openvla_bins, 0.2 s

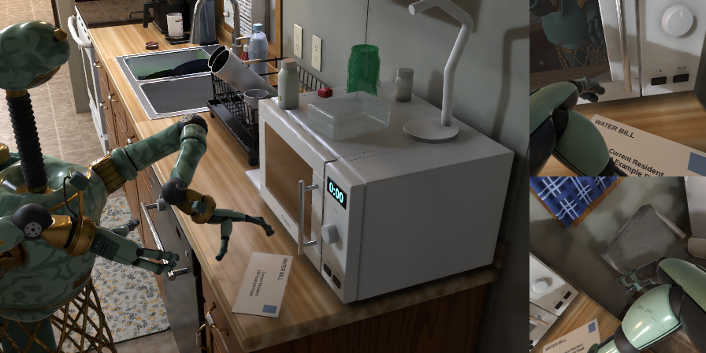R -188 110 1016, 48 -4 88, 72 59 -37, 81, tips 13 -10 103, 18 89 104, 3 90 105. L -38 159 1307, 40 91 -3, -77 33 -54, 81, tips 13 31 89, 18 -110 89, 3 -111 91. Camera 855, -1 -88 -47

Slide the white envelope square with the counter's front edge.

128 128 128 128 128 128 255 128 128 128 128 128 128 128 128 128 131 156 124 133 134 134 255 128 128 128 128 128 128 128 128 128
